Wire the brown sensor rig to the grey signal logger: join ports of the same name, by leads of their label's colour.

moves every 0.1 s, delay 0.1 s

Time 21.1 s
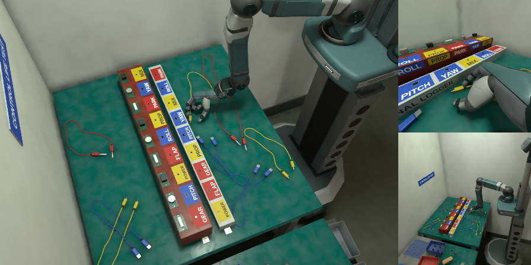C556 R492802472465574443418505557025t515520624i515575625m506543574e532676487

R509500502i499498500
R507497505500501501500
R504494507500501503500
R502491508500501504500
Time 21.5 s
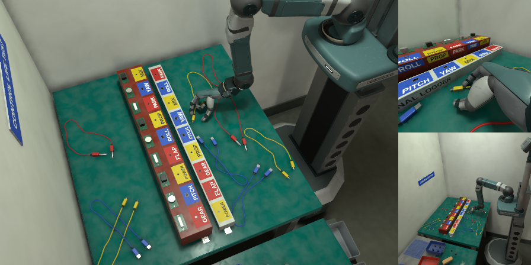C556 R496802474464574443418504557025t515519624i515574625m506543574e532676488

R502492507500501504500
R501495504
R500498502i501500500
hold
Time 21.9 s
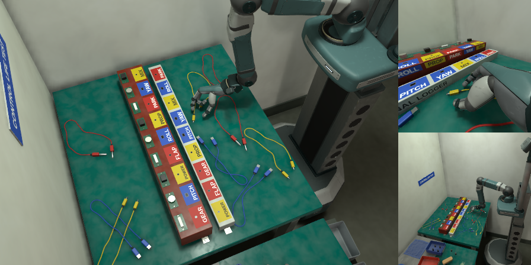C556 R496799476460572444419500558025t515519624i515574625m506543574e532675490

R500500500
R499500499t501505500i500495500
R497500497505496498500t500505500
R494501495510492495500t500502500i499498500
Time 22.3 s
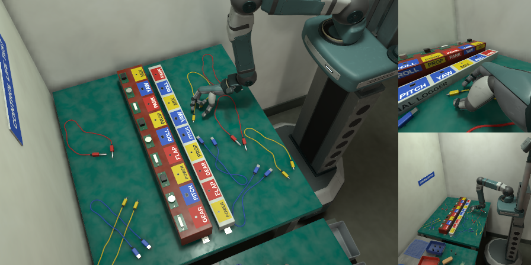C556 R496799476460573445418500558022t515521624i516572626m506543574e532675490

R492501494511491494500t500504499i500496499m500500499
R492501494511490494500t500499500i500499500m500501500
R493502494511490494500t500503499i500495499m500500499
R493504494510490494500t500503499i500496499m500500497
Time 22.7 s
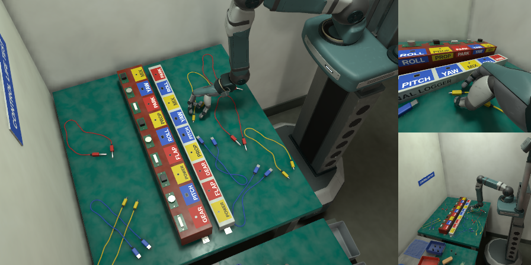C556 R494800474475585453411498545017t515524624i515569625m506544574e533670488

R494506495509491495500t500504499i500495499
R496508496507493496500t500503500m500500497
R498505498t500499501i500502501m500500503
R499502499501499499500t500497501i500505501m500500502
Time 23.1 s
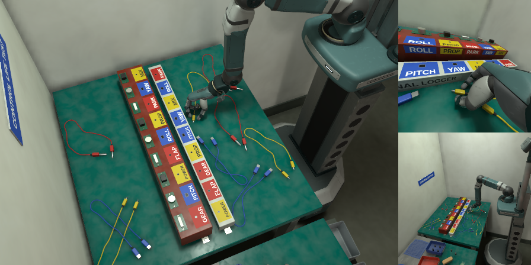C556 R492802472486591461406500534011t515528623i516564624m506543571e534668487

Rt500502501i500499501m500500503
hold
hold
Rt500504500i500494500
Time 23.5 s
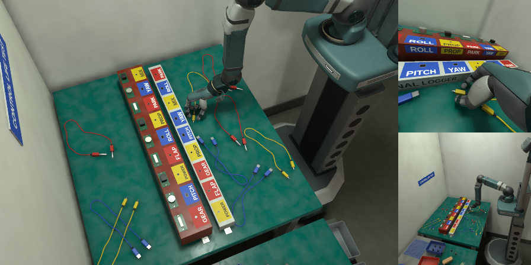C556 R492802472486591462406500534011t515528624i516565626m507543574e534668487

Rt500505500i500494500
Ri500494500
Rt500505500i500493500
Rt500506500i501494500
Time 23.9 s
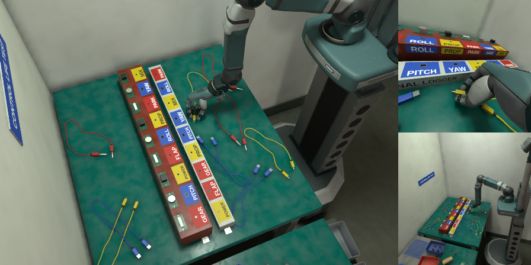C556 R492802472487591462406500533006t515530625i516559626m507543574e534668487

Rt500506500i501493500
Ri500496499
Rt501507498i501494498
Rt501508497i501493497m500500497
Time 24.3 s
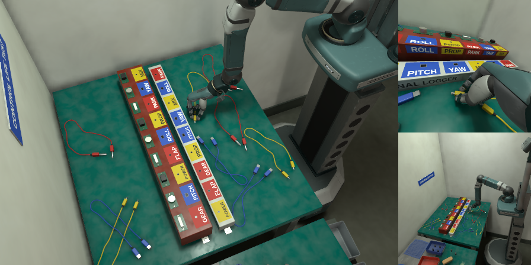C556 R492802472487591462406501533004t515531626i516555626m507543574e534668487

R499505501497503502500t501510497i501493498
R499505502493508504500i501493498m500500497
R500506502489510506500m500500497
R500508502488511507500
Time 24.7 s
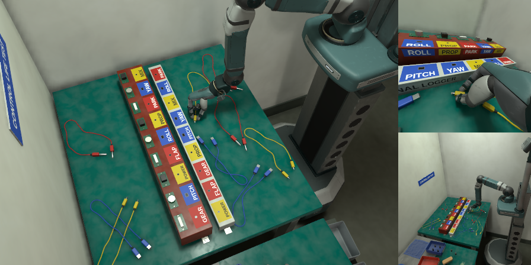C556 R492802472481588456408500540003t514531625i516554626m507543571e534669487

R500508502488511507500i501492498m500500497
R500508502488510507500
R500508502487510508500
R501508502487509509500m500501498
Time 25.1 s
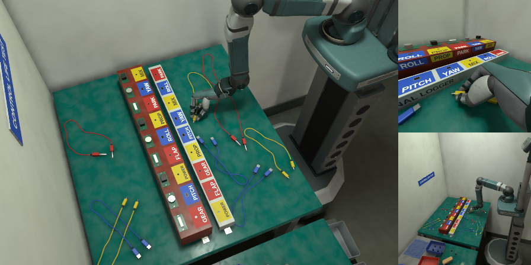C556 R492802472468578447414500552002t515533624i516555627m507543568e532675487

R501508502488508510500
R500508502488507510500
R500508502487507510500
R501508502487506511500
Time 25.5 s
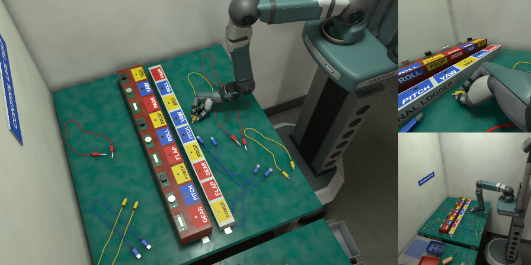C556 R492803472450559437422500562002t516533625i516555626m507544566e531685487

R501507502490504509500
hold
hold
hold
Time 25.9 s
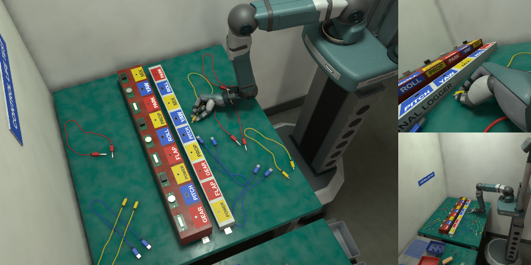C556 R492803473442547434425500566002t516533625i516555626m507544566e531695487

R499503501t499510498i502490497
R500501501t499513496i502487495m500500499
R500498501m500500498
R500493501t499514496
R500487501m500501498
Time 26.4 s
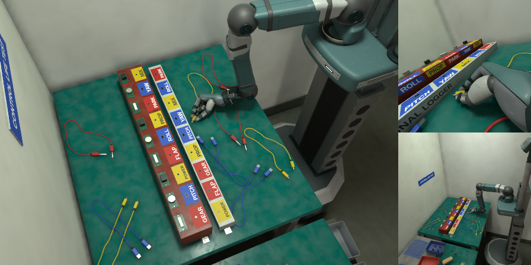C556 R492803472442547434425500566002t515533625i516554626m507544565e531694487

R500484501t501510498i502490497
R500490501t501507498i501493498m499500500
Rm500499502
hold
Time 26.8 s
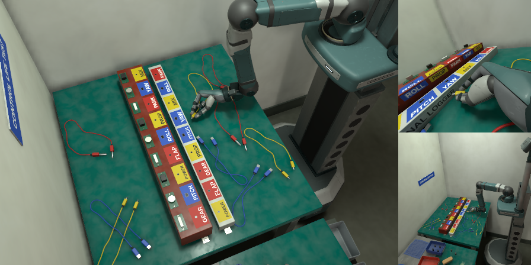C556 R492798473442547434425500566002t515533625i516555626m507545563e531689488

R500500500m500499502
R500497500t501508498i501491497
R499485500504499501500t502509498
R498471500509497501500
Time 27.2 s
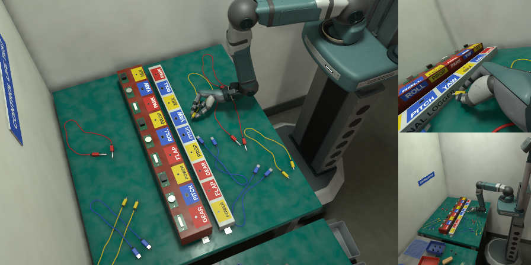C556 R492798473442547434425500566002t515533625i516555626m506544566e531688488

R497465501513495501500m500501499
R495466501515494501500
R493471501516494501500
R492477502517494501500
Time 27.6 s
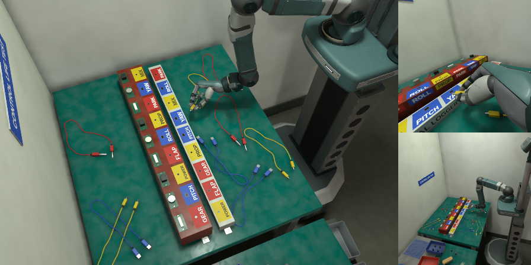C556 R491784474445558439421487560002t516533625i516555626m506544565e533672488

R491482502517493502500
R491485501516493502500
R491488501516493501500
R491491502516493501500
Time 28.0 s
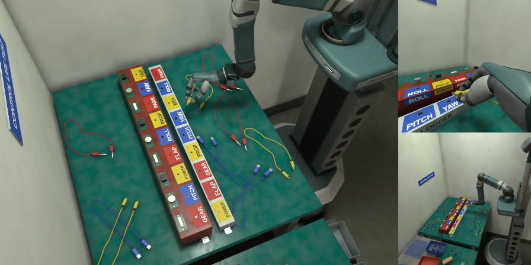C556 R488777475448569449417473548002t516533625i516554626m506545565e536661490

R490493503516493501500
R490495502517493501500
R490497502517493501500
R491498502516493501500
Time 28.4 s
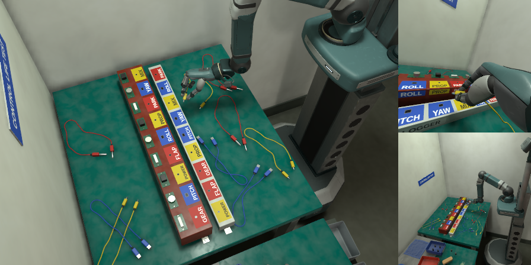C556 R483773476452580465413460528002t516533625i516554626m506545565e538655490

R491499502516493501500
R491501502516493501500
R491502502516493501500
R491503502516492501500
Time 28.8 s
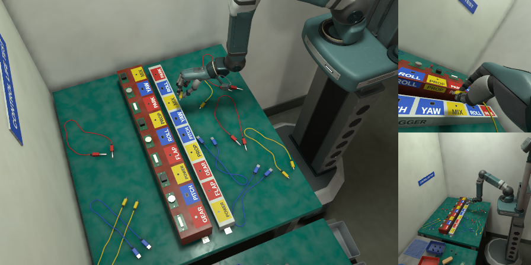C556 R479773478453586481412454508002t516533625i516554626m506545565e539654491

R490504502516492501500
R491505502516492501500
R491506502516492501500
R492507502516492501500
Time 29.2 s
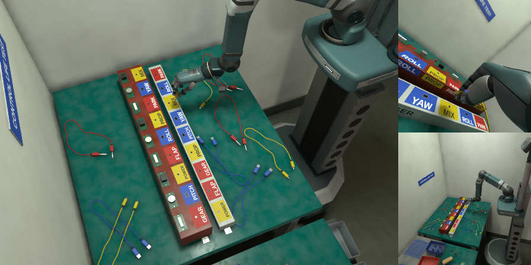C556 R475775479453588497413453486002t516533625i516554626m506545565e538654490

R492508502516492501500
R492509502516492501500t499510497
R492510502516492501500
R493511502516492501500
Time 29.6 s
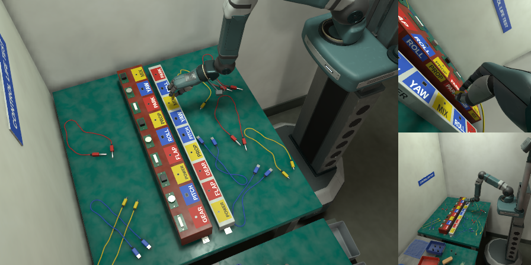C556 R472778481452587511416457467002t516533625i516554626m506545565e537657490

R494512501516492501500
R494513501515492501500
R496515501515492501500
R497515500514492501500
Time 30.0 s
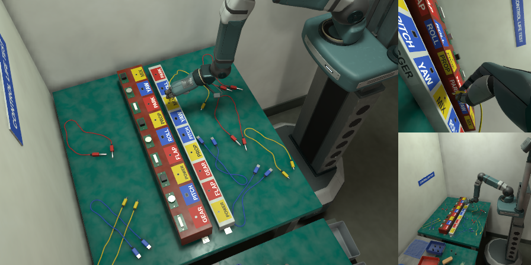C556 R468784482447581527423468445002t515533625i516555626m506545565e535662489

R499509500508495501500
R500503500
R500500500500500500500
hold
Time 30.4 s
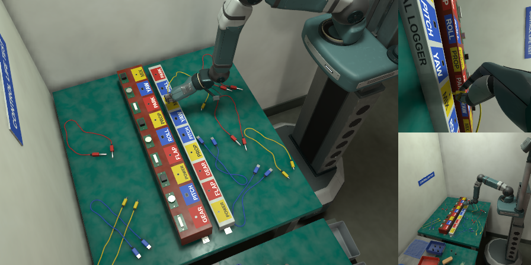C556 R467788482444576533428475436002t515533625i516555626m506545565e534666489

hold
R500501500501500500500
R500502500504498499500
R499504500507496498500
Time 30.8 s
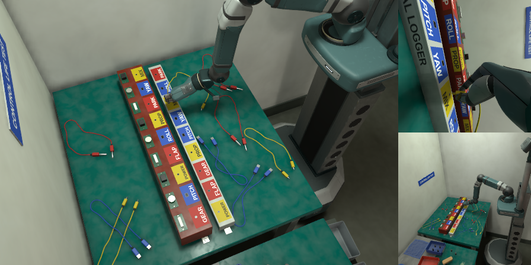C556 R467788482444576533428475436002t515533625i516555626m506545565e534666489

R499505500505497499500
R500504500
R501502498
R501501497t501510497
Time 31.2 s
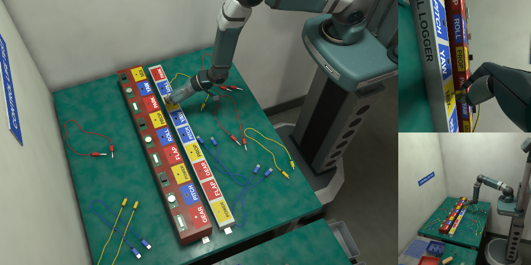C556 R467790482444574537430481431002t515533625i516555626m506545565e534667488

R502501499
R503501501
R502501504
R499500505500501500500
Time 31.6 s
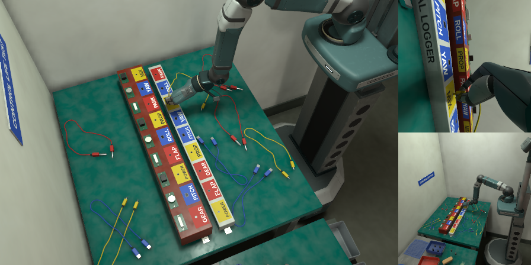C556 R467790482443574536430480431002t515533625i516555626m506545565e534668488

R496500503
R495501501
R496501498
R498501495500499500500
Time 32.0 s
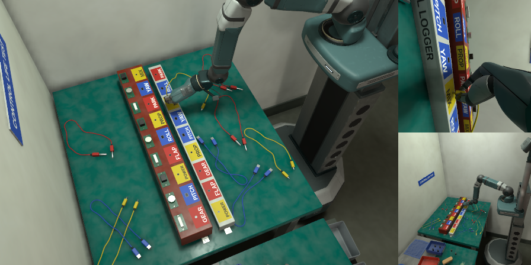C556 R467790483444574537430480432002t516534625i516555626m506545565e534668489

R501501495t502511497i502490497
R503501496500499500500t502510497i501491497
R504501499t503512497i502489497m500500499
R504501502500500500500t503510497i501491497
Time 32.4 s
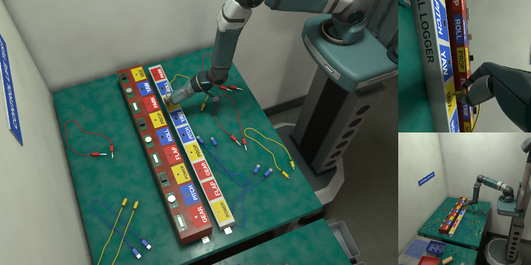C556 R467790482443574536430480431002t514533625i516555626m506545565e534668488

R502501504500501500500t503509498
R499502505t503510497i502490496
R497503504t502514496m500500499
R496503501t501516495i501491497
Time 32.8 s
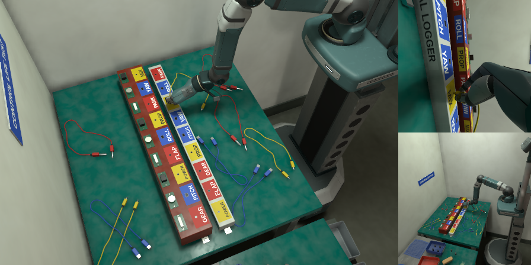C556 R467790483443574537430480431002t516532625i516553626m506545564e534668488

R496504499t501517494i502490496
R497504497t502518494i502488495
R500504498t503519494
R502504500
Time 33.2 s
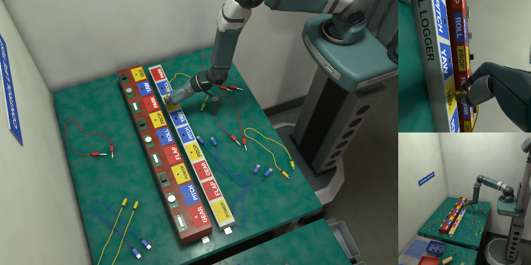C556 R466790482443574536430480431002t514532625i517552626m506545563e533669488

hold
hold
hold
R499502501495504495500t505518495i502490496
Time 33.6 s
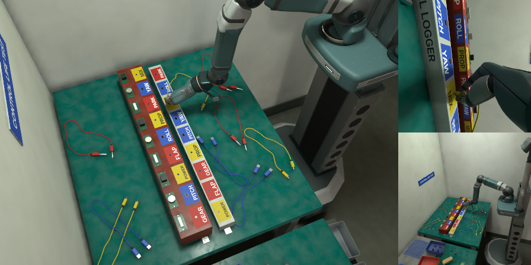C556 R467791482443574536430480431002t514532625i517552626m506545563e533669488

R498501501490507491500t505517495i502491497
R497501501488509490500t505516495i501492497
R497501502487510490500
R497500502487511491500
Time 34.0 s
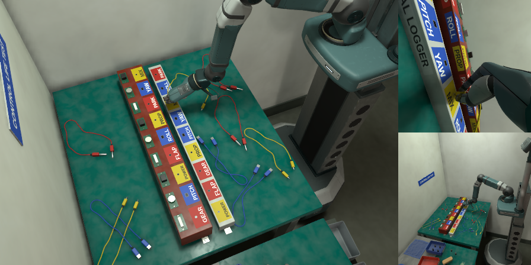C556 R466791482454583532423480440002t514532625i517552626m506545563e534666489

R497500502487512492500t505515496i501493498
R498500502487512493500
R498500501487511494500
R499501500492507496500
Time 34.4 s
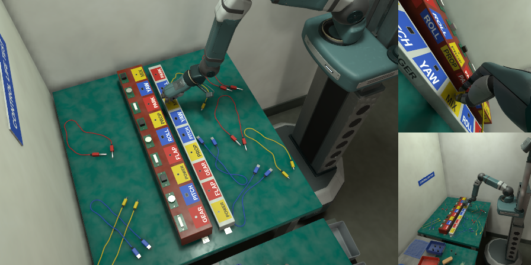C556 R466790483469593521411480458002t514532625i516553626m506545563e535663491

hold
hold
R500503499t507517495i502488496
R500505499t508524491i504480491m500500501
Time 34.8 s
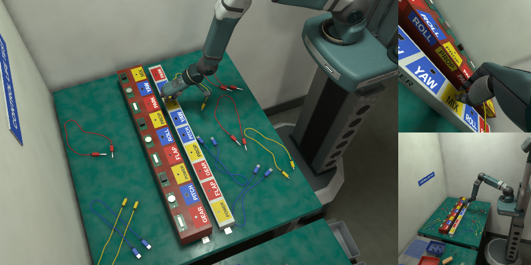C556 R466791483474595516408481465002t513533625i516554626m506545563e535662491

R501507498t508530488i505475488
R501509498m500501500
R500509498t505527489i506471486m500500499
R498508498
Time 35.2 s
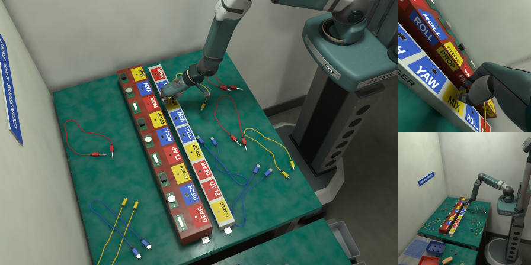C556 R466791483473595516409480465000t513535624i516555626m506545564e535663491

R499507498
R501507497
R502508498
R502507500
